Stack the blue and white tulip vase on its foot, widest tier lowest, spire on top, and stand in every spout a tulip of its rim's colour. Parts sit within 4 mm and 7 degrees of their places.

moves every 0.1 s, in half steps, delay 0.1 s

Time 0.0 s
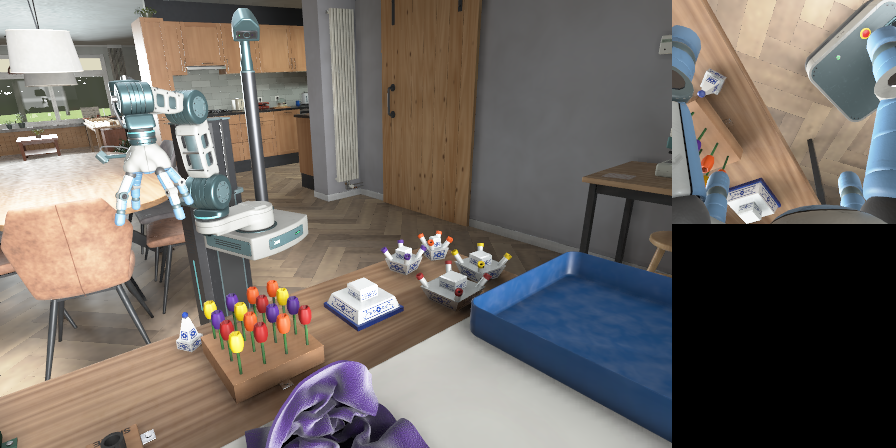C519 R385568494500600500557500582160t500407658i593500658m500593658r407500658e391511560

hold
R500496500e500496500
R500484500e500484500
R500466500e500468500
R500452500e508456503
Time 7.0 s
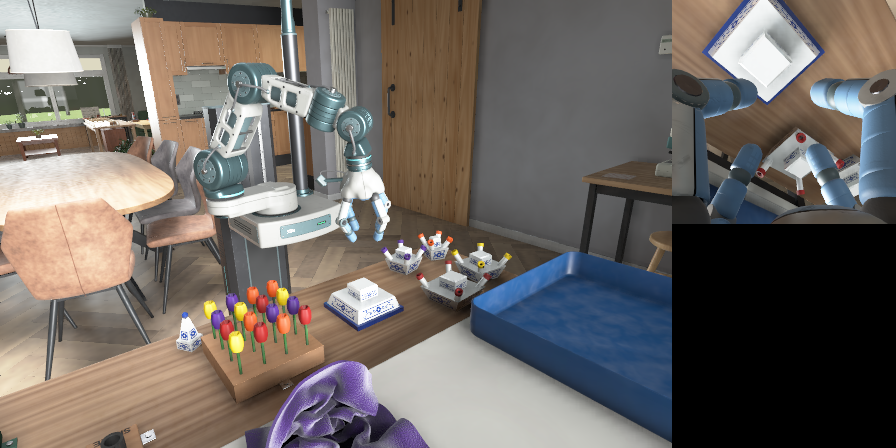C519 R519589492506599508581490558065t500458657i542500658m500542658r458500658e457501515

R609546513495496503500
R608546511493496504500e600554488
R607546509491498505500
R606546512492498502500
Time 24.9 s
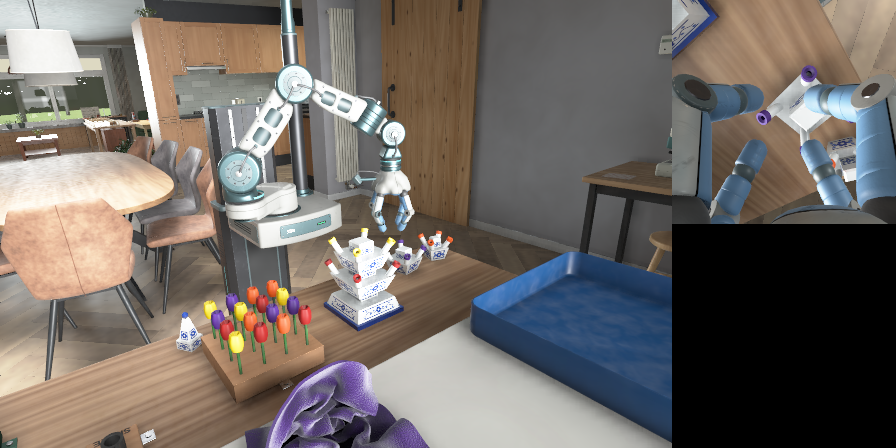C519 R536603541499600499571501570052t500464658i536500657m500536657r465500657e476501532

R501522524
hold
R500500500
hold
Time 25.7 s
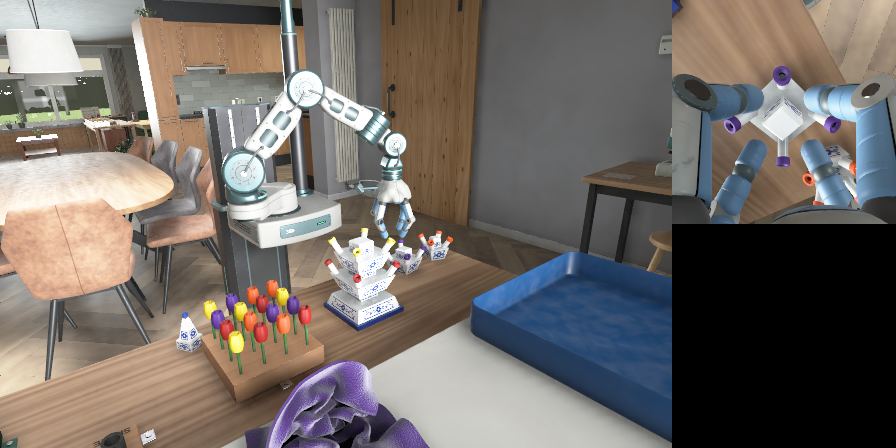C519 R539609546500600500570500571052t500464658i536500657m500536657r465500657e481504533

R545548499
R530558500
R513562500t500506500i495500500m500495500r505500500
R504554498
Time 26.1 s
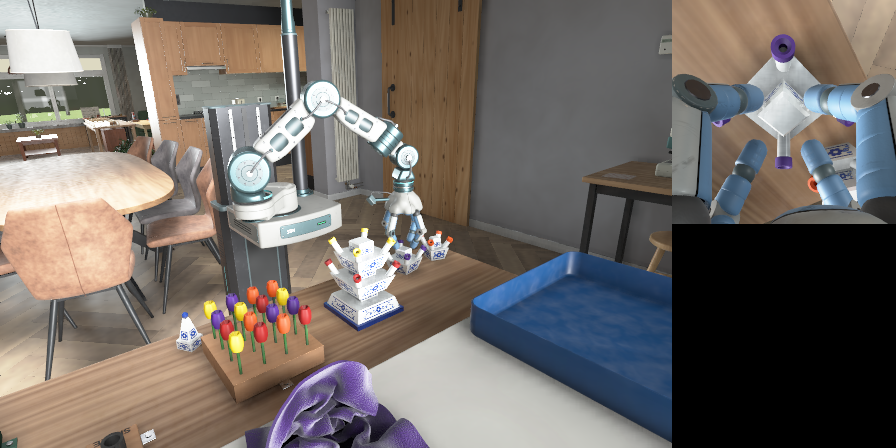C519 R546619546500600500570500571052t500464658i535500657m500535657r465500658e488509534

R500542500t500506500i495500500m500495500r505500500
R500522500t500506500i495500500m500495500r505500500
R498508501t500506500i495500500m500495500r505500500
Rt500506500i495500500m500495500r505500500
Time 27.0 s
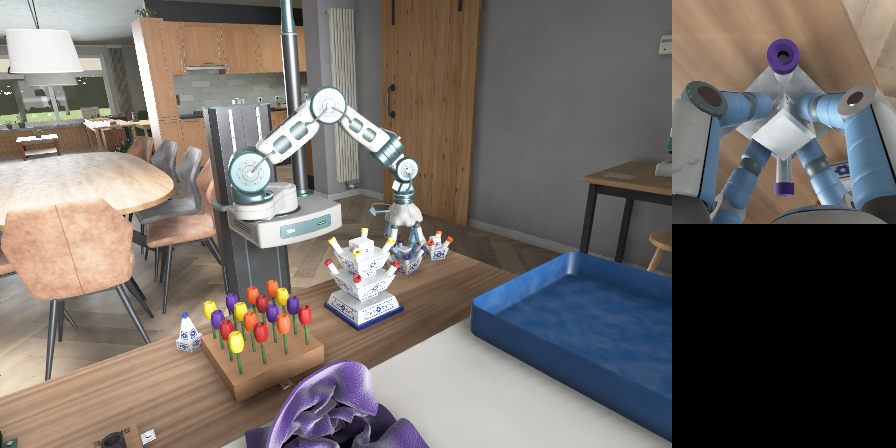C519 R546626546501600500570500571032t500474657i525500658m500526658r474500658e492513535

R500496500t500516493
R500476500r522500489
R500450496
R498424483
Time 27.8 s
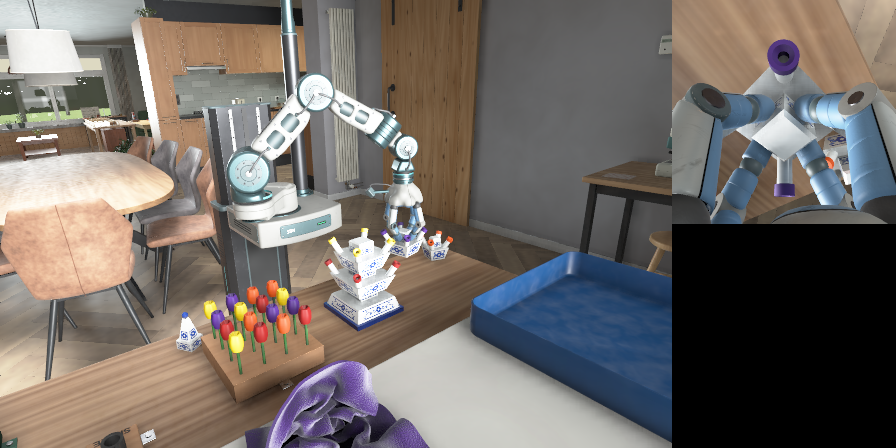C519 R545605538501600500571499570030t500476657i524500657m500525657r475500657e481502529

R479418430500506500500
R476420429498506501500
R471424427498506501500
R465430426501506502500
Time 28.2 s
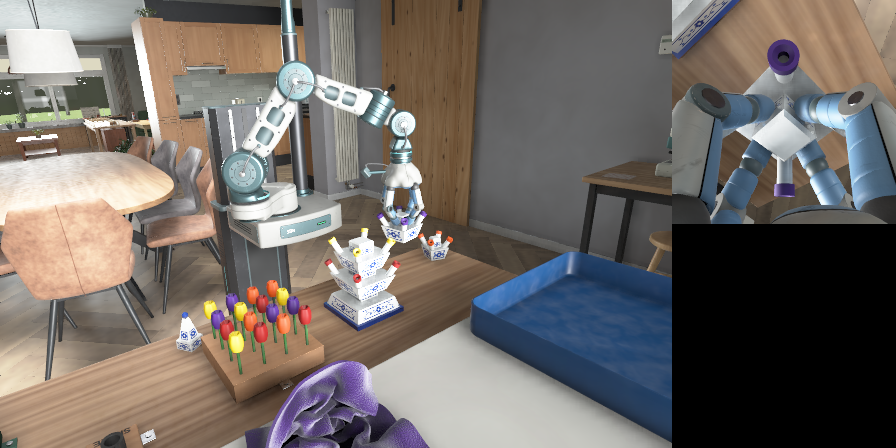C519 R540588524501600500574500567030t500476657i524500657m500525657r475500657e471496524

R458436425501508502500
R451442424500508500500
R445448425498508501500e445490490
R434458426498508501500
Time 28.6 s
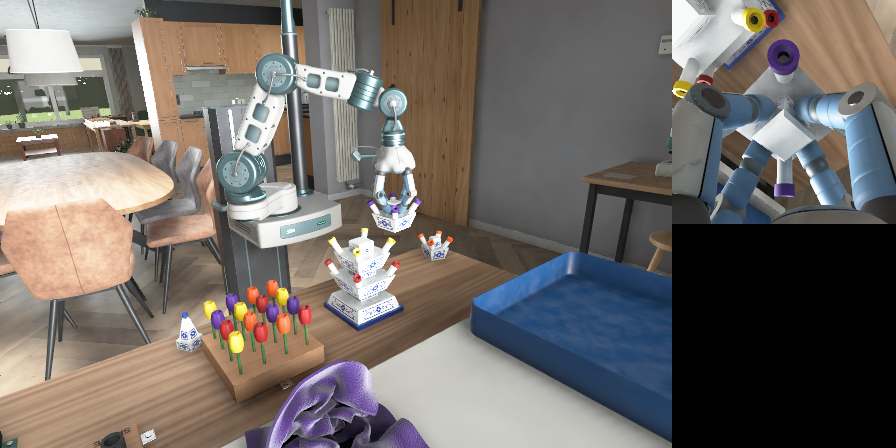C519 R531575508501600500578499563030t500476657i524500657m500525657r475500657e460492520

R428468427500508500500
R423482432500508500500
R424498438500508500500
R445518459499506503500
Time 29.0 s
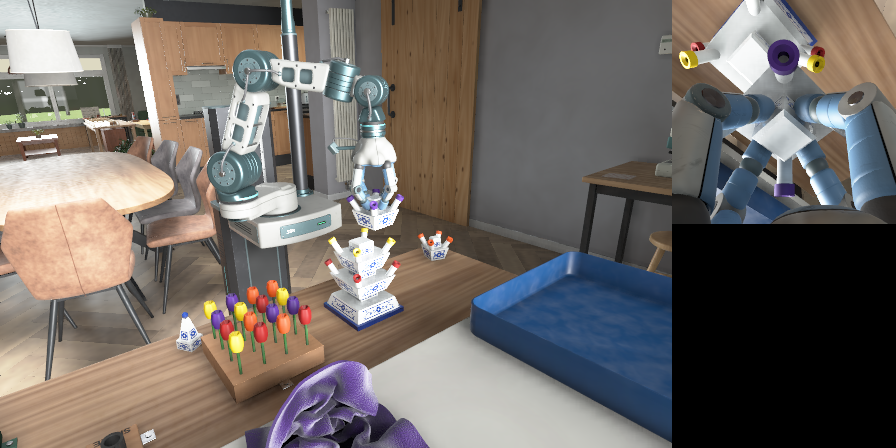C519 R516570493501600500581499559030t500476657i524500657m500525657r475500657e448490519

R473532478
R494526492
R499510498500500500500
R498498501
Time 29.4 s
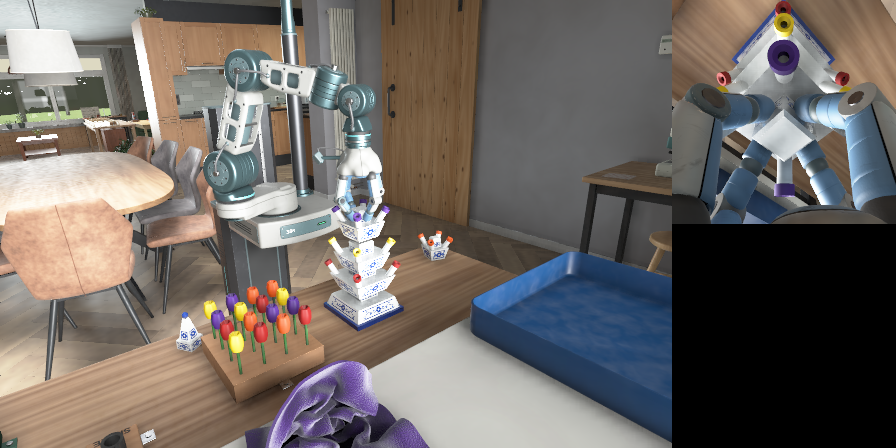C519 R510575489500600500582500557030t500476657i524500657m500525657r475500657e447490519

hold
hold
hold
R500506500498502501500
R499514498
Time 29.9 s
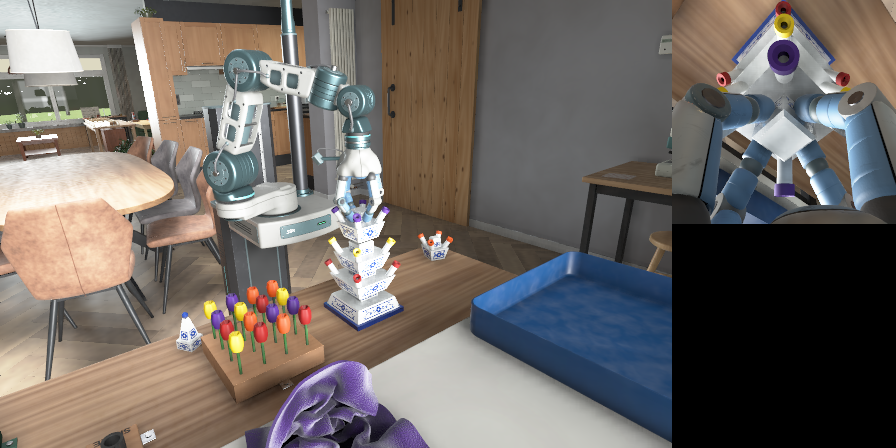C519 R510575489500600500582500557030t500476657i524500657m500525657r475500657e447490519

R500518500
R500516500
R500514500499500498500
R500512500
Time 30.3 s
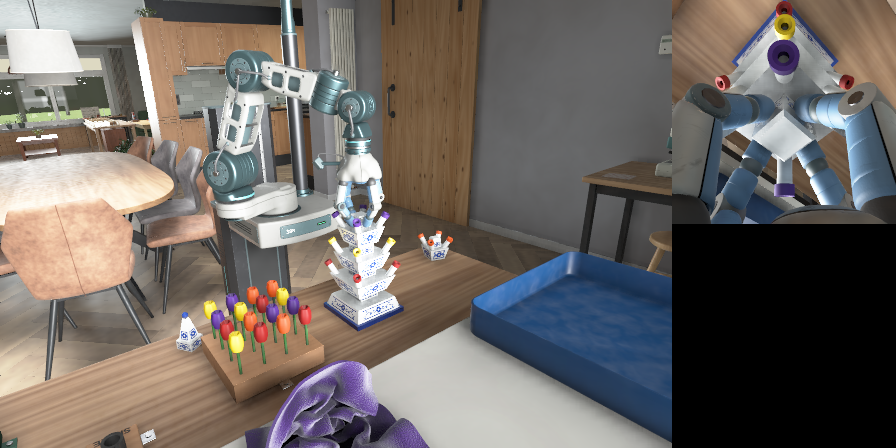C519 R510579489500600499583501556030t500476657i524500657m500525657r475500657e448491519

R498508501
hold
hold
hold
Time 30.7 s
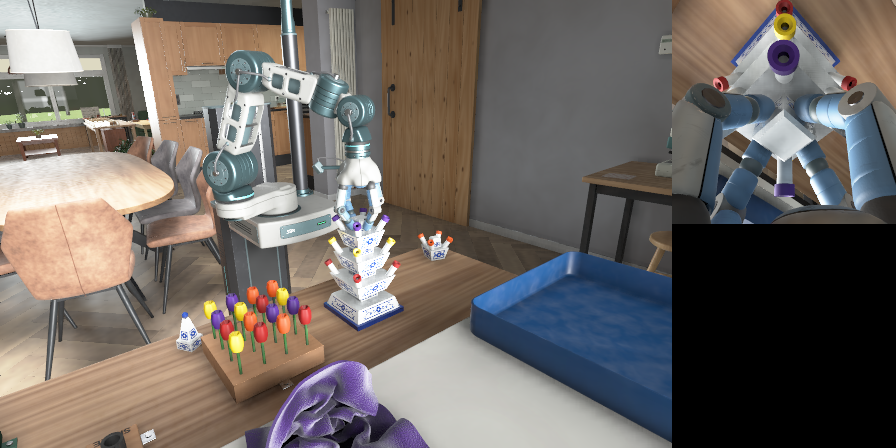C519 R510580489500600499583500556031t500476658i525500657m500526657r474500658e448491519

Rt500511496i484499492m499483492r517499492
Rt500504499i494500498m500494498r506500498
Rt500499500i501500500m500501500r499500500
Rt500497500i503500500m500503500r497500500
Rt500495500i505500500m500505500r495500500
Rt500489500i510500500m500510500r490500500
Rt500491500i508500500m500507500r492500500
Rt500495500r496500500
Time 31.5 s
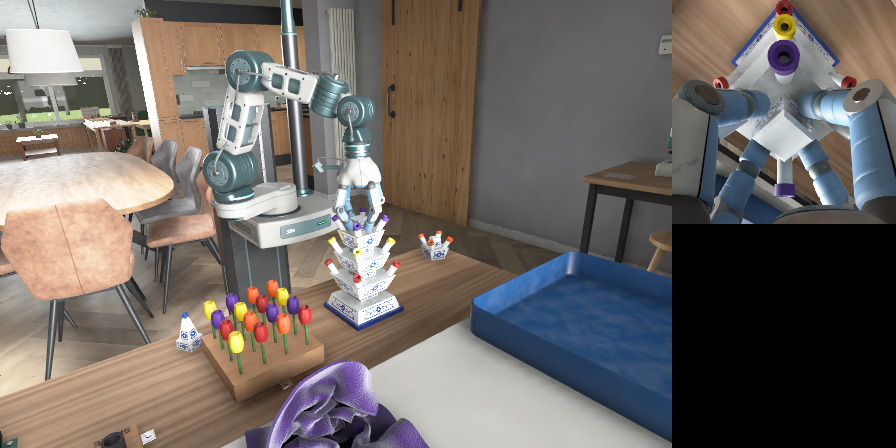C519 R510580489500600499583500556047t500467658i532500658m500533658r467500658e448491519

Rr499500500
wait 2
R500498500
R500492500
R500472500
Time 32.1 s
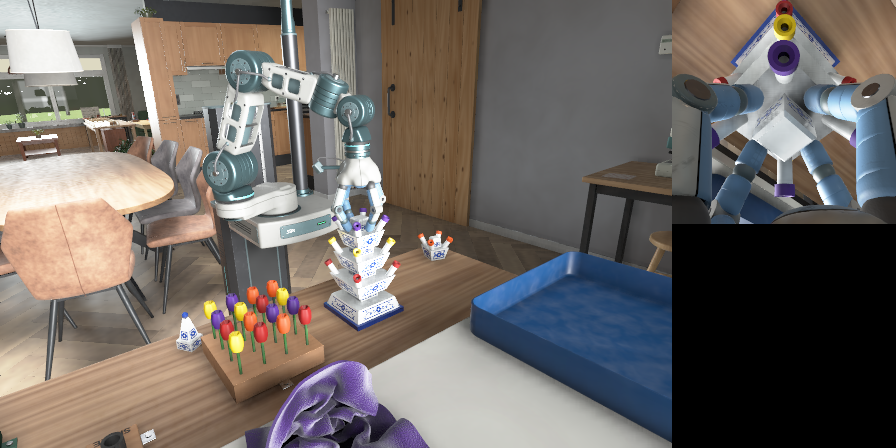C519 R510580489500600499583500556052t500464658i536500657m500536658r465500658e448491519

R506454503t500501500i499500500m500499500r501500500
R533448519503504501500t500505498i493500498m500493498r507500498
R562458537503506501500t500504500i496500500m500497500r503500500
R586478552501508502500t500505499i492500498m500492498r508500498
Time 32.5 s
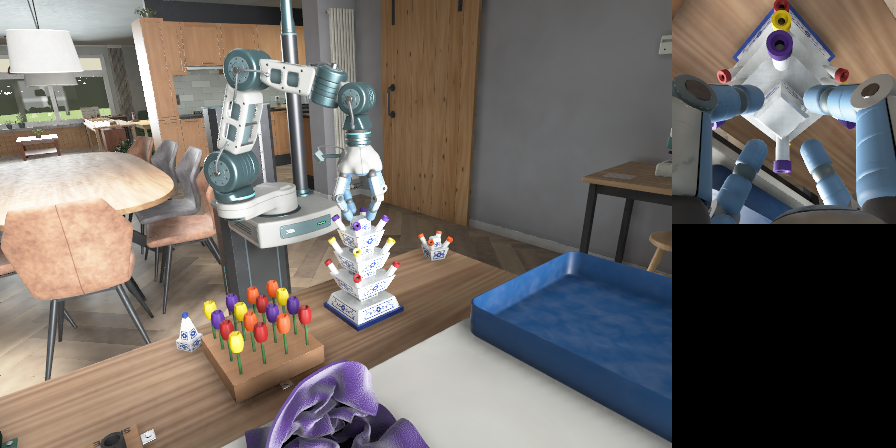C519 R514571491500600500584500555046t500467657i532500657m500532657r468500657e450490519

R594496563500510500500t500499501i501500501m500501501r499500501e566518501
R594508571500510500500t500499501i502500501m500501501
R589516575500510500500r497500501
R585522580500510500500
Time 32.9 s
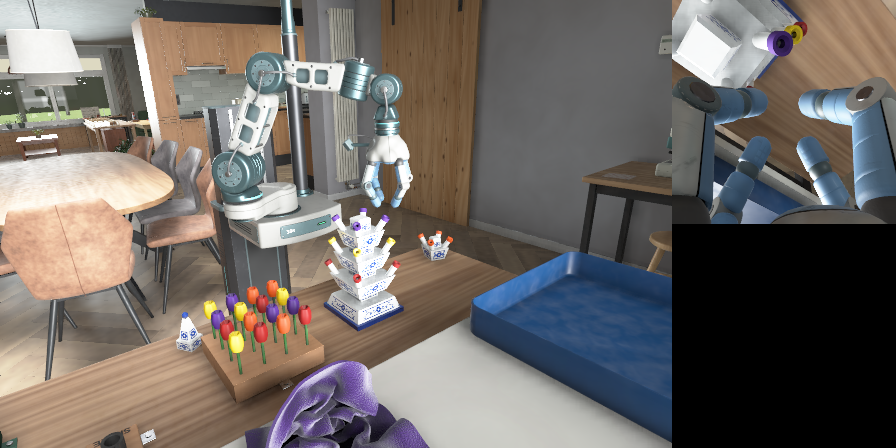C519 R533571505499600500587501549044t500468658i531500657m500531657r469500657e466494519

R578528583501510497500
R569534588501510497500
R564538591501508497500
R557544592500508500500e561528531
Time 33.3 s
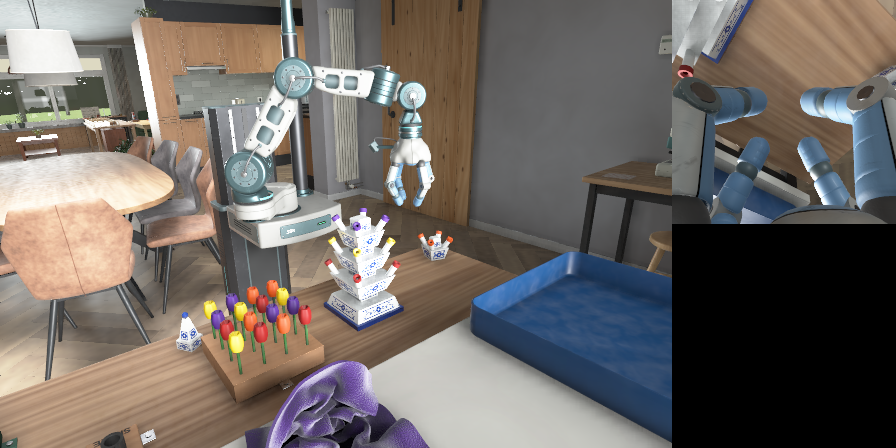C519 R549577522500600500591500542045t500468658i532500657m500532658r468500658e480497524

R551548593500508500500e556530534
R543552595502508499500e553534536
R540556597501508497500e550528539
R532560596501508497500e549530542
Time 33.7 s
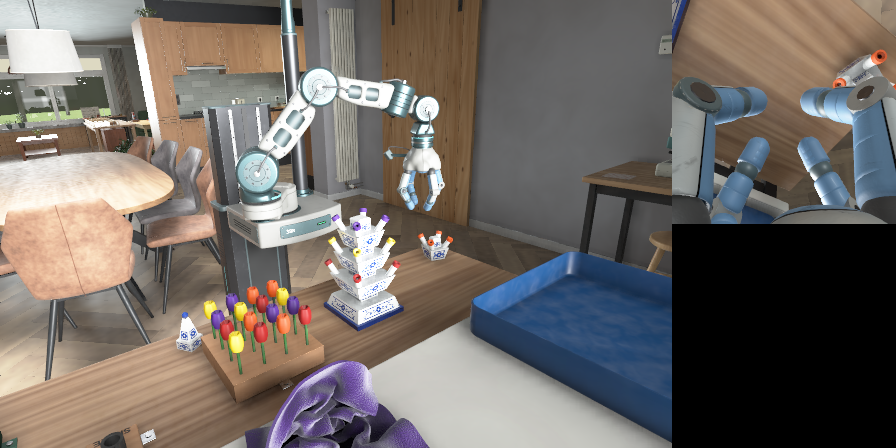C519 R559587542499600500593501537045t500468658i532500657m500532658r468500658e492504531

R527562594500508500500
R522564594500508500500
R521562591501508497500
R515554576
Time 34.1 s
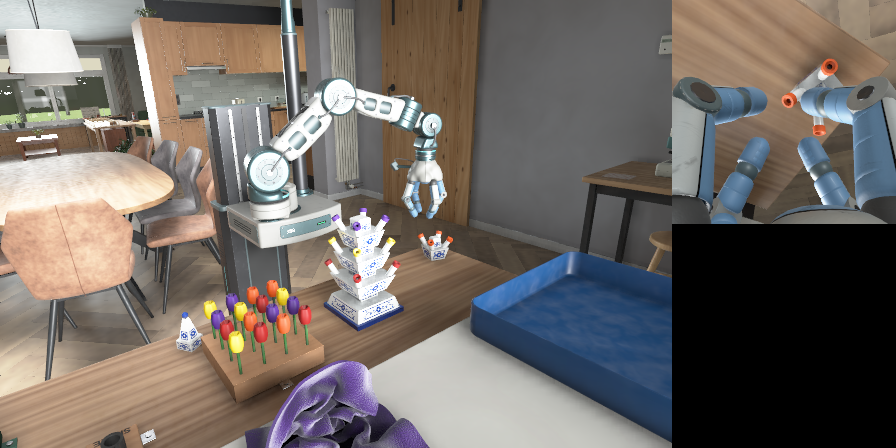C519 R564600562499600499595501531045t500468658i532500657m500532658r468500658e502511541

R508538554502504499500
R504520529
hold
hold
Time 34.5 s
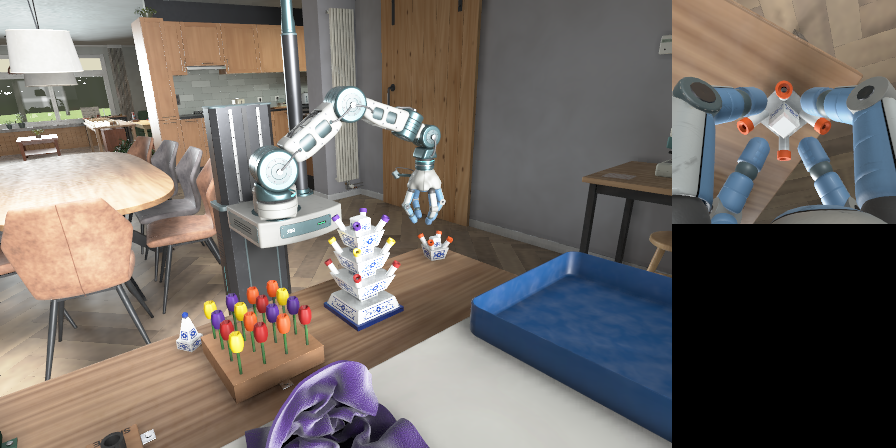C519 R566607572500600500596500529045t500468658i532500657m500532658r468500658e505514545

hold
hold
R515508490
R531518481
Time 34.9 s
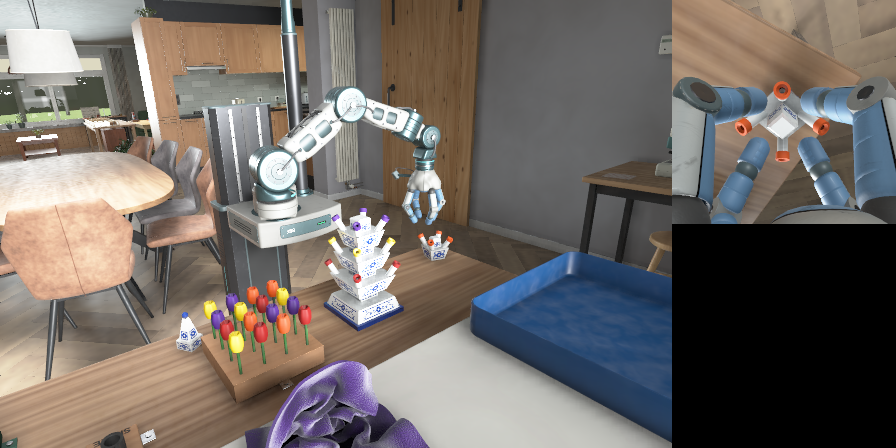C519 R566607571500600500596500529045t500468658i532500657m500532658r468500658e506515545

R542536476
R540550477499500498500
R527558483
R511560492t500506500i495500500m500495500r505500500e517538502
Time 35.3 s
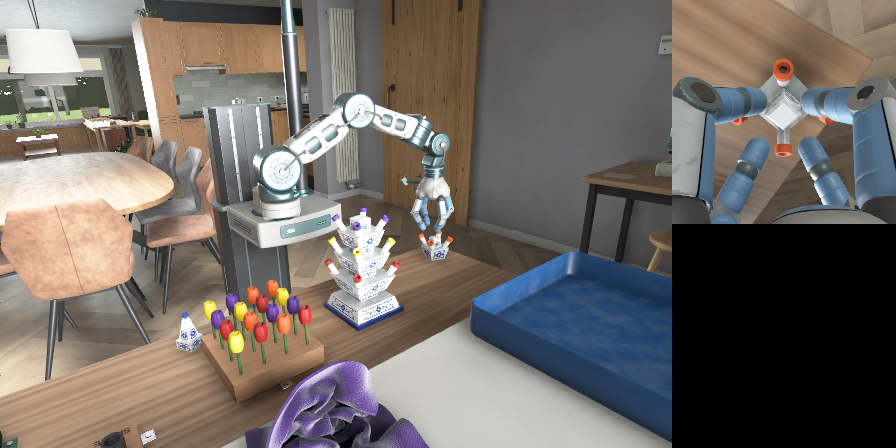C519 R574615567500600500596500529045t500468658i532500657m500532658r468500658e513521544

R502554499
R500542500t500506500i495500500m500495500r505500500
R500522500t500506500i495500500m500495500r505500500
Rt500506500i495500500m500495500r505500500
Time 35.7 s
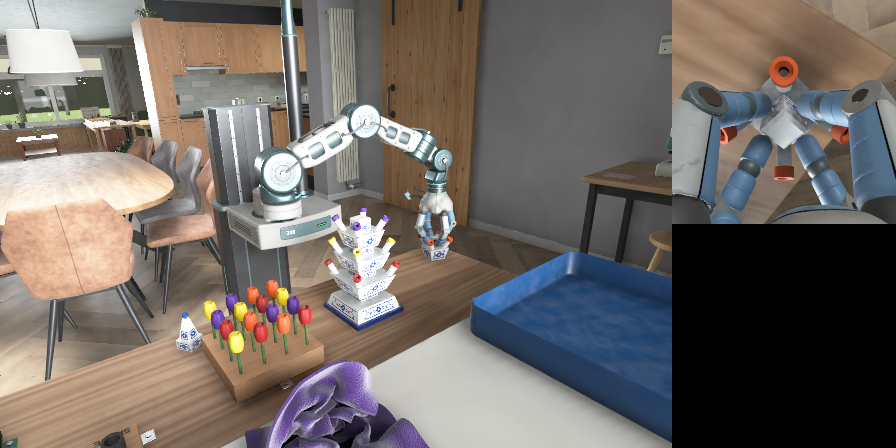C519 R575625566500600500596500529033t500474658i527500658m500527658r473500658e515526545

Rt500506500i495500500m500495500r505500500
Rt500501499i495500500m500495500r505500500
Ri497500500m500499500r505500500
Rt500503499i498500499m500498499r501500499
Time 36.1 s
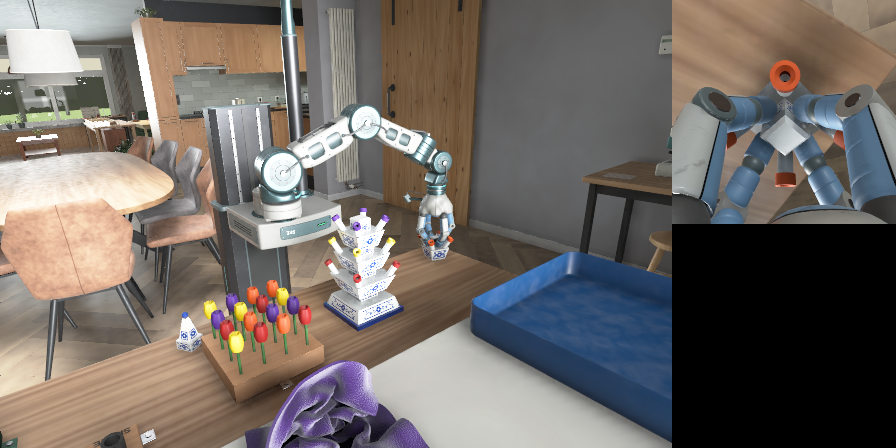C519 R575626566501600500596499529025t500478658i523500658m500523658r478500658e515526545

Rt500510496i490500495m500490495r509500495
R500488500t500514494i482500491m500481491r517500491
R500464500t500517492i477500487m500476487r523500488
R494436492m500476487r522500488
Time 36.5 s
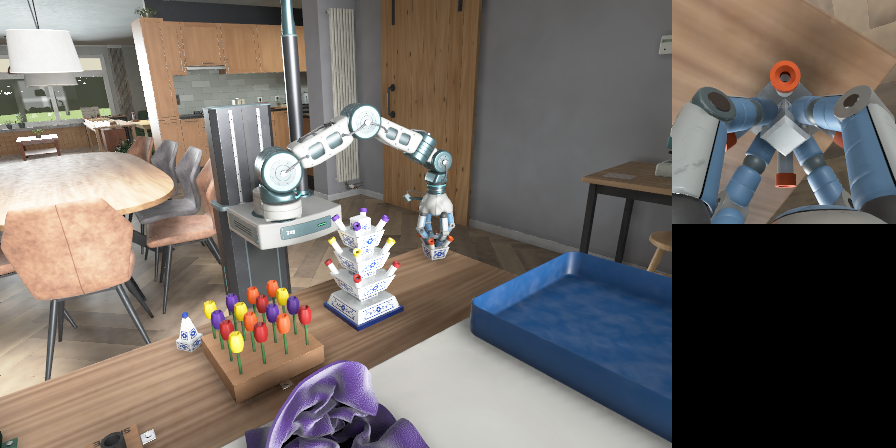C519 R575623566501600500596500529022t500480657i521500657m500522658r480500657e514525544

R484412482500498500500
R472402467500496500500i478500488
R461406455500494500500
R456412446499494503500
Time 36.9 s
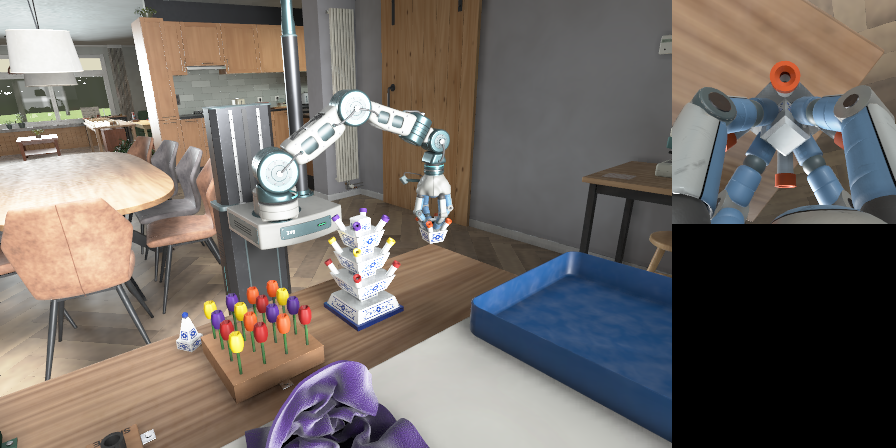C519 R571607561501600500595499530022t500481657i521500657m500521657r480500657e508516541

R455414445499494503500
R453414445501492502500
R450416443500492500500
R450420438498492501500
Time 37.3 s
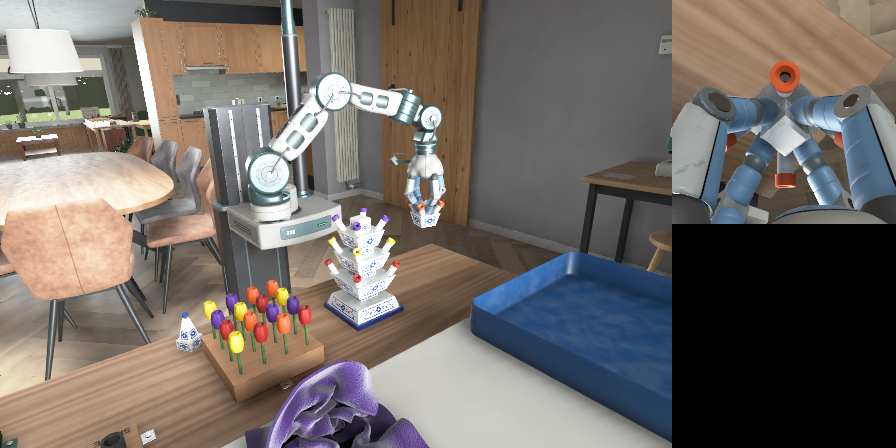C519 R560587549501600500593499536022t500481657i521500657m500521657r480500657e492503533

R449424437499494503500
R447426438501492502500
R444430432501492502500
R441434431498492501500
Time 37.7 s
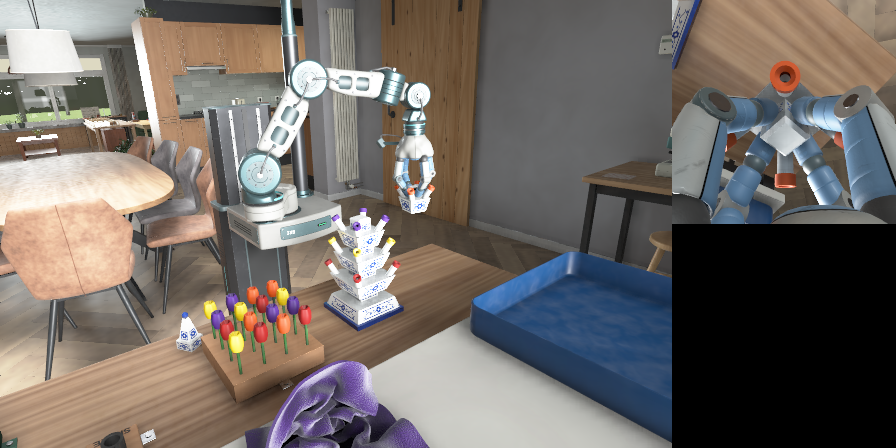C519 R549572535501600500591499541022t500481657i521500657m500521657r480500657e478495527

R440440430498492501500
R439446426499492503500
R436452421501492502500
R435458419501492502500
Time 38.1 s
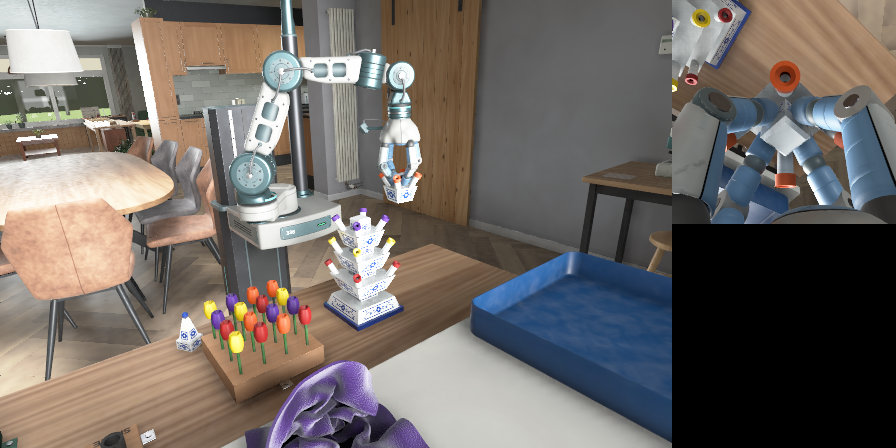C519 R536561520500600500589500546022t500481657i521500657m500521657r480500657e464491522

R432464418498490501500
R430474419498490501500
R430482419500490500500
R431490416500492500500
